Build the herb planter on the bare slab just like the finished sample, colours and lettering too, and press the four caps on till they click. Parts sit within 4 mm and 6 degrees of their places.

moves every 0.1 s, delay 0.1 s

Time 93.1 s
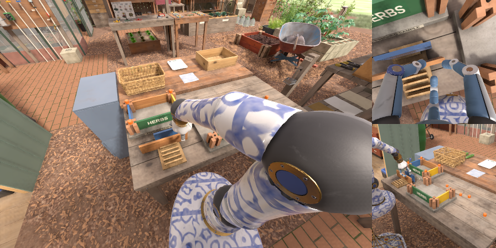C550 R494634343496593536592517465038t500473647i523514646m477513647e535534261

R456500481501485501500
R464500484500488501500
R474500489500491501500
R486500494500495501500
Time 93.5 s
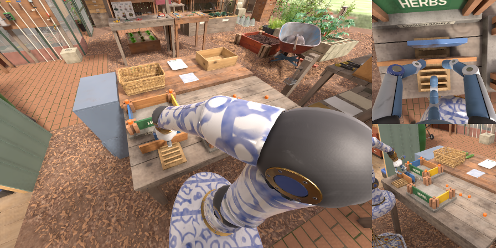C550 R476634335489593536597518484038t500473647i523514646m477513647e534534262

hold
hold
R500500501500500500500
hold
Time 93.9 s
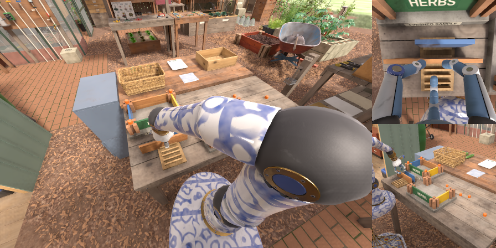C550 R474634334487593535597519487038t500473647i523514646m477513647e533534262

R500500500
R500501501
R498507506
R496514512500499500500
R495519512
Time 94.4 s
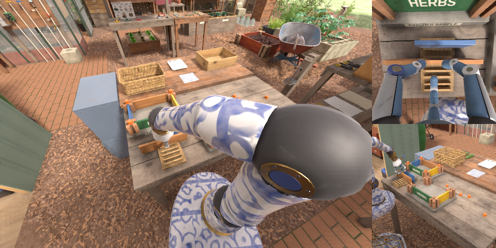C550 R473635335487593535597519487038t500473647i523514646m477513647e532534264

R496521509
R498519504
R500516501
R501510500
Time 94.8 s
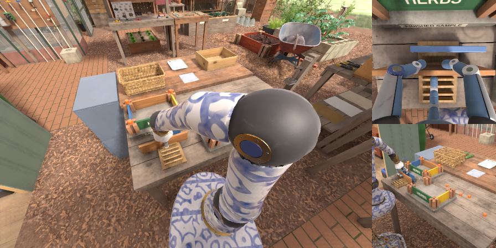C550 R472644339487593535598518488038t500473647i523514646m477513647e528536272

hold
hold
Rt500503500i498498500m503498500
Rt500505500i496497500m505497500
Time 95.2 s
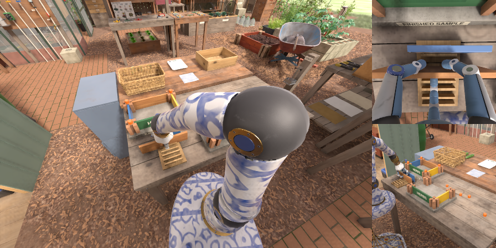C550 R472646339487593535598519488038t500473647i523514646m477513647e527536274

Rt500505500m505497500
Rt500505500i496498500m505497500
Rt500505500i496498500m505497500
Rt500505500i496498500m505497499
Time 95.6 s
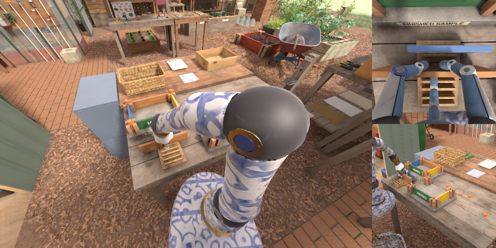C550 R472646339487593535598519488026t500479647i519511646m482510647e527536274

Rt500506500i496498500m501499499
Rt500506500i496498500
Rt500506499i496497500
Rt500507499i496497500
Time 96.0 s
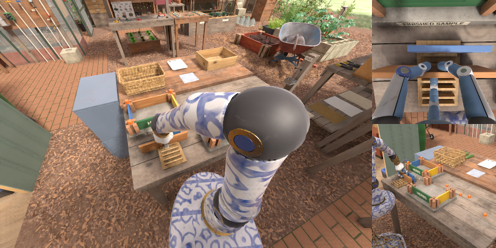C550 R472646339487593535598519488019t500485647i514508647m482510647e527536274

Rt500506499i496497500
Rt500506500i495498500m502499499
Rt500506500i495498500
Rt500506499i495498499m502499499
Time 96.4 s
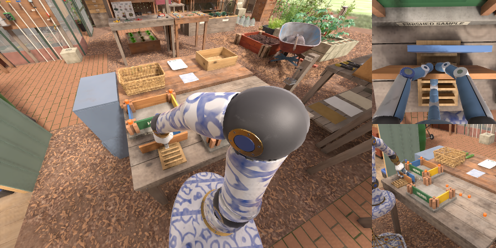C550 R472646339487593535598519488013t500490647i510505647m481511647e527536274

Rt500505499i495497500
Rt500504498i497498498m504497498
Rt500506496i494496496m509494496
Rt500510494i490494492m513492494
Rm513492494
hold
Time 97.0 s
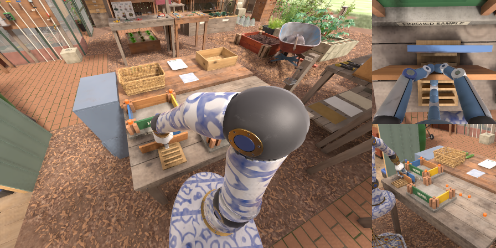C550 R472646339487593535598518488008t500494646i506504646m481511647e527536274

hold
hold
hold
hold
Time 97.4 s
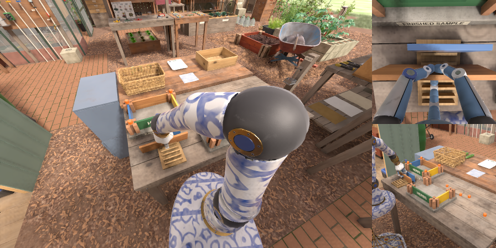C550 R472647339487593535598518488007t500494646i506504646m481511647e527536274

R500499499
hold
R501500499
R501500499
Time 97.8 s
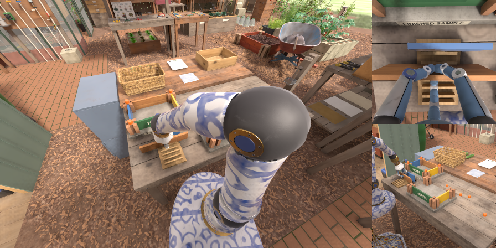C550 R472646338487593535598519488007t500494646i506504646m482511647e527536274

hold
R500499499
R501499498
hold
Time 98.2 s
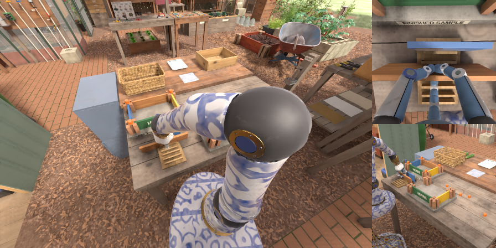C550 R472646338487593535598519488007t500494646i506504645m482511647e527536273

hold
R500500499
hold
hold
R500498500
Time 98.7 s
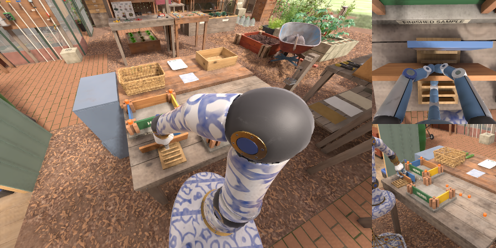C550 R472646337487593535598519488007t500494646i506504645m482511647e527536273

R501491498
R502483496
R503478493
R503476491499500500500
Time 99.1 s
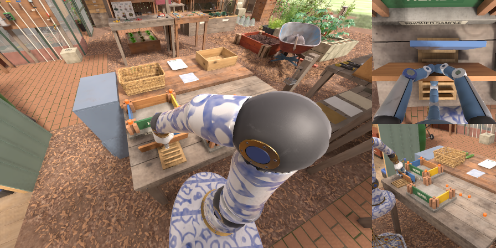C550 R473642336487593535598519488007t500494646i506504645m482511647e529535270

R503477490
R504481491
R503489494
hold
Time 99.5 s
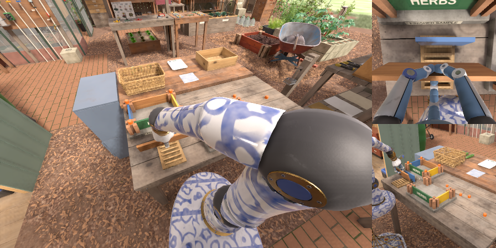C550 R474633333487593535598519488007t500494646i506504645m482511647e533534261

R500500500500500500500
hold
R502498501t500511494i488492492m515491492
R509493507t500518489i480487485m524486486
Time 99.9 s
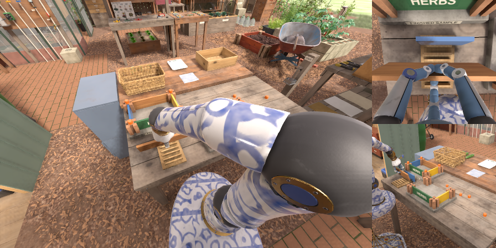C550 R475633332486593535598519488007t500494646i506504645m482511647e534534260

R518487515499500499500t500522486i475485479m529483481
R527481521499500498500t500522485m529483480
R533477525499500497500
R536477527i475484479
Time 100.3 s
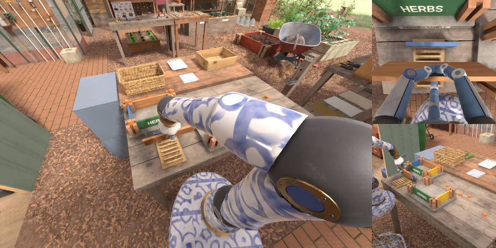C550 R484626339488593534598517488005t500496646i505504645m483511646e536534259

R537478529500500497500
R537481530
R538485530500501497500
R539490531501501497500
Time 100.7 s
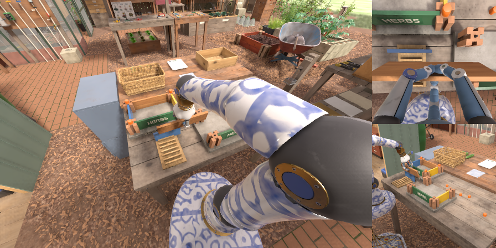C550 R500618352491594534598513488005t500496646i505504645m483511646e537534259

R540494531
R541496531501500498500
R541498532
R539499532500500499500
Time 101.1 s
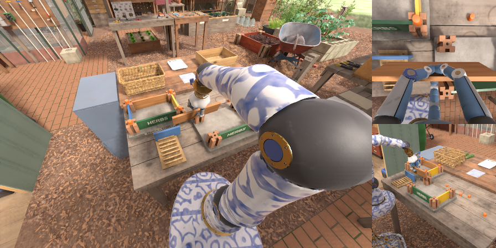C550 R517615365495594534599510488005t500496646i505504645m483511646e536534265

R540500532499500499500
R540499532497500499500
R541499532495500499500
R541499533494499500500
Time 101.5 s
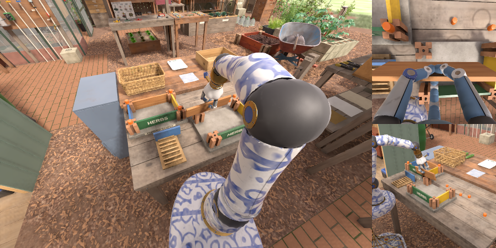C550 R535615379495595530599509487005t500496646i505504645m483511646e536536278

R540499532493499500500
R539499532492500500500
R536501530492500500500
R526507521494499500500
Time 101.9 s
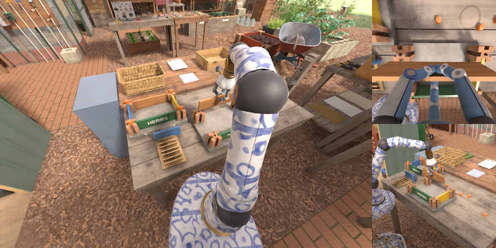C550 R552615392495598518599508487005t500496646i505504645m483511646e538543298

R515512512497500500500
R506508505499500500500
hold
R500500500
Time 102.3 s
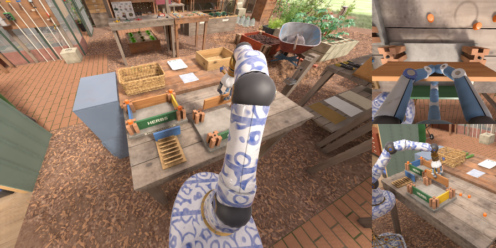C550 R558619397494599513599507487005t500496646i505504645m483511646e542550309

hold
R499500500500500499500
R497504503499500498500
R495508507498500498500
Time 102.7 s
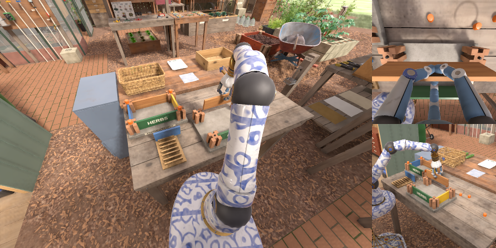C550 R558620397495599513599506488005t500496646i505504645m483511646e541550309

R495509509497501498500
R496508507
R498507503499500499500
R500508501
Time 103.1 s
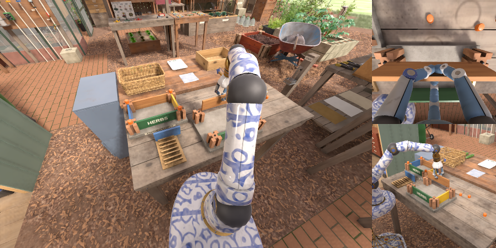C550 R556624400498599510599504487005t500496646i505504645m483511646e540553314

R500510500
R500510500
hold
R500501499
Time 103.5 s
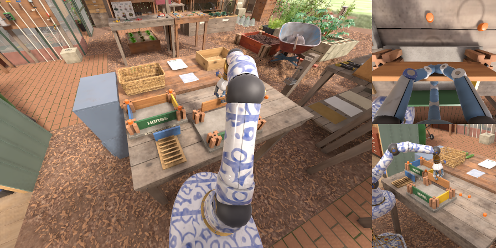C550 R556628400498600510599503487005t500496646i505504645m483511646e540554315

hold
hold
R501511501
R501522501
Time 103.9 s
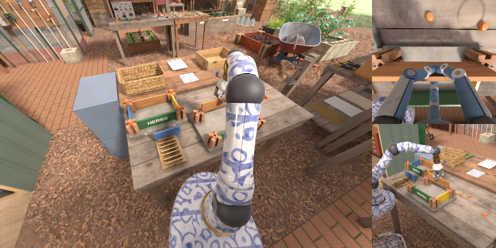C550 R556628400498599510599503487005t500496646i505504645m483511646e540554315

R500529501
R500529500e505505505
R500526500500500501500e505505505
R501520500
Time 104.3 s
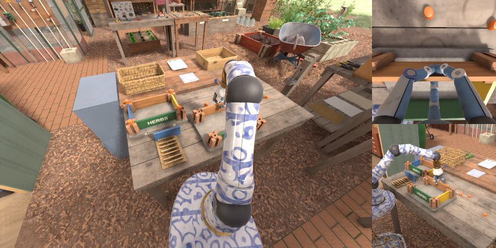C550 R556641400498600509599503487004t500496646i505504645m483511646e541556317

R500511500
hold
hold
Rt500520486i476485479m528483481
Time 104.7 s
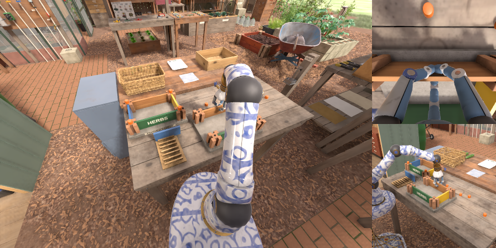C550 R556645400497600509599504487004t500496646i505504645m483511646e541557318

Rt500511491i484490487m521487487
Rt500494498i502500497m507495496
Rt500481501i515508501m497501500
Rt500482502i516509503m495503501
Rt500485502i514509503
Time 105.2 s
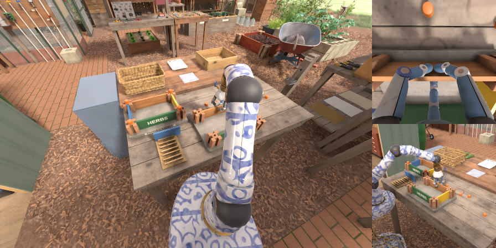C550 R556645400497600509599504487018t500484645i512507644m481510646e541557318

Rt500494500i507504501
R500500500t500499500m499501500
hold
hold
R498487497501500500500t500498500i501501500m499501499
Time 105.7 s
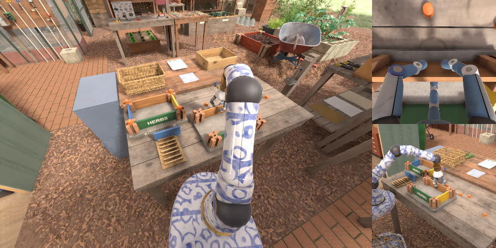C550 R556645400497600509599504487034t500475646i522512646m478513647e541557318

R494474492502500500500m499501500
R481472483506500501500
R467477475510500502500
R459479471512501502500
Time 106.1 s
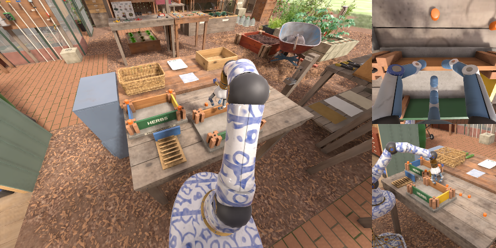C550 R551636396496599516599506487037t500473646i523513646m477514647e539551311

R458480471512501502500
R459484471510501502500
R458488471508501502500
R457494471505500501500
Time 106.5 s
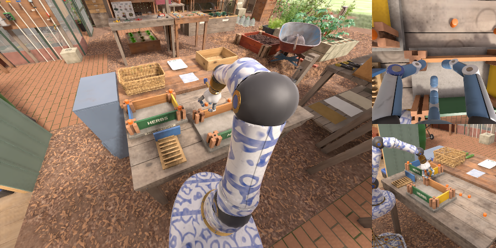C550 R532627384494594533599511487037t500473646i523513646m477514647e535539289

R456498471502500501500
R455499471500501501500
R456500471499501501500
R456502471497500501500
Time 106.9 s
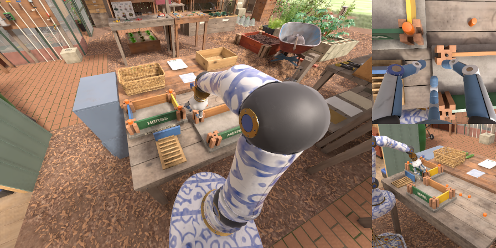C550 R513626372493593537598512487037t500473646i523513646m477514647e534536276

R456504471497500502500
R457507472498500502500
R457510472499500503500
R458512473500500503500
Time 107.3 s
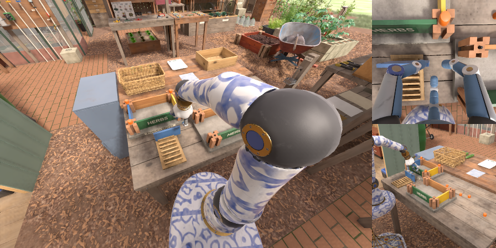C550 R494629359491594534598514486037t500473646i523513646m477514647e532535271

R461512475501500503500
R469510479
R478507485
R488504492500500501500
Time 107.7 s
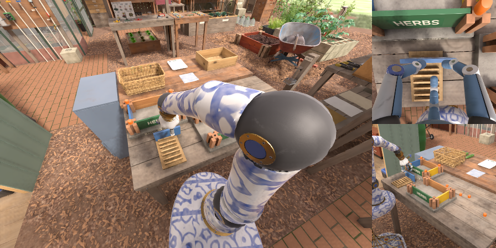C550 R478633349488593535597518486037t500473646i523513646m477514647e530535270

hold
R500500500
hold
R500501501
R498507508
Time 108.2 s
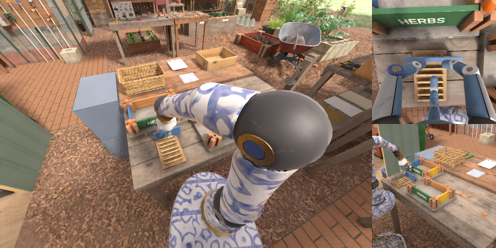C550 R476634348487593535597518486037t500473646i523513646m477514647e529535270

R496513514500499500500
R495519514
R496521511500499501500
R498520506
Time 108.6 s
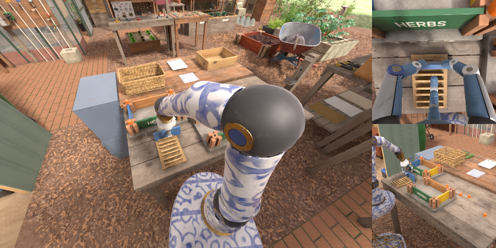C550 R475639352487593535597518487037t500473646i523513646m477514647e526536276

R500517502
R500510500
hold
hold
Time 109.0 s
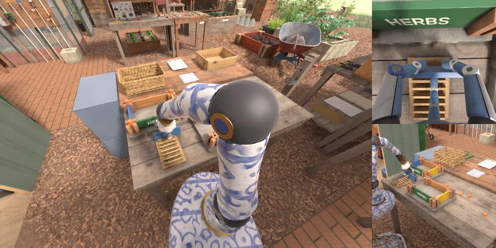C550 R474646354486593535597519487037t500473646i523513646m477514647e523538281

Rt500502500i498499500m503498500
Rt500505500i496498500m505497500
hold
Rt500505500i496498500m505497500
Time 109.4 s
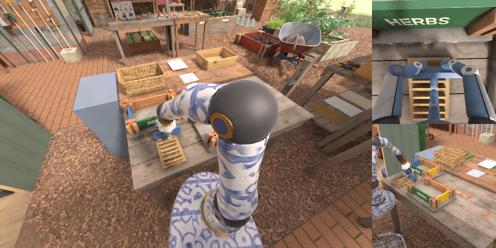C550 R474646354486593535597519487031t500476646i521512646m480512647e523538281

Rt500505500i496498500m505497500
Rt500505500i496498500m505497499
Rt500505500i496498500m501499499
Rt500505500i496497500
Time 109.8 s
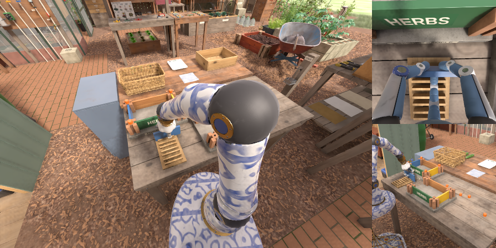C550 R474646354486593535597519487022t500481647i517510646m483510647e523538281

Rt500505500i496497500
Rt500505500i496497500
Rt500506500i496498500m501499500
Rt500506500i496498500
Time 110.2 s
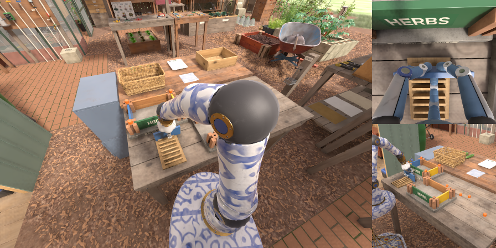C550 R474646354486593535597519487016t500486647i512507647m482511647e523538281

Rt500507499i495498500
Rt500507499i495497500
Rt500506499i495497500
Rt500503499m503498499
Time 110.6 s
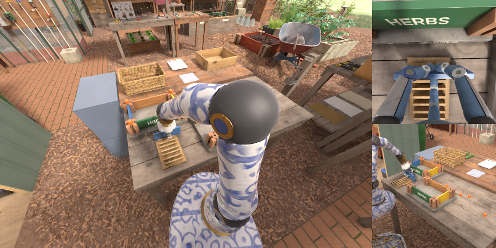C550 R474646354486593535597519487011t500491648i509505647m481511648e523538281

Rt500505497i495497497m507495497
Rt500508495i492495494m512493495
Rt500510494i489494492m514491493
hold
hold
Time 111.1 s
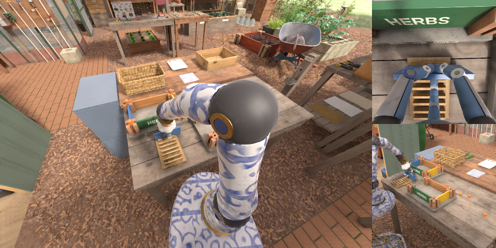C550 R474646354486593534597519487007t500493647i506504646m482511647e523538281

hold
R500500500
hold
R501500499
Rm513492494
R501500499
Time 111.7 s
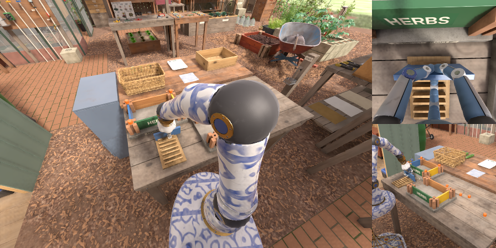C550 R475646354486593535597519487007t500494646i506504646m482511647e523538281

hold
R500500499
R500500499
hold
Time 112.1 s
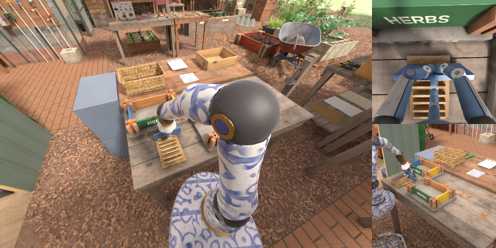C550 R475647353486593535597519487007t500494646i506504646m482511647e523538280

R501499499
hold
hold
hold
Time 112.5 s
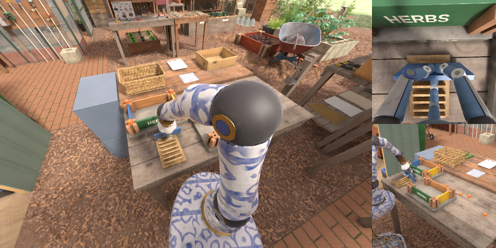C550 R475646353486593535597519487006t500494646i506504646m482511647e523538280

R500500499
R500499499
R501491498t500507497i492495495m511493495
R501483497t500506497i494496496m509494496
R503478493
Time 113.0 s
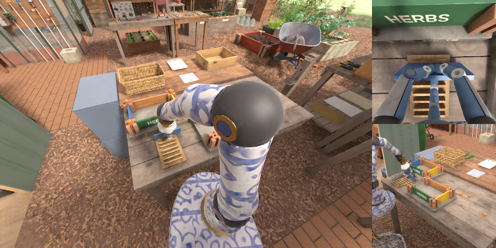C550 R475646352486593535597519487006t500494646i506504646m482511647e524537279

R503476491i493496495m510494495
R504477490t500507496i492495495m511493495
R504481491t500508496i491494494m512492494
R503489494i490494494m513492494
